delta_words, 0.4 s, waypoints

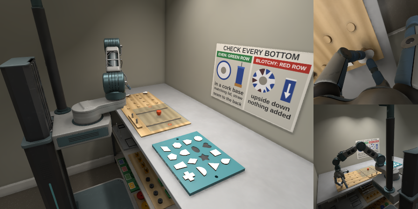R -316 495 1400, 0 100 0, -72 0 69, 10, tips 0 -14 157, 113 0 147, 0 15 158, -113 0 147. Base. Camera 558, -1 40 92, 100 1 0

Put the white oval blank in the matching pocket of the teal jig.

R up 8 tipaway 0 close 10t500510495i492500505m500483490r511500507
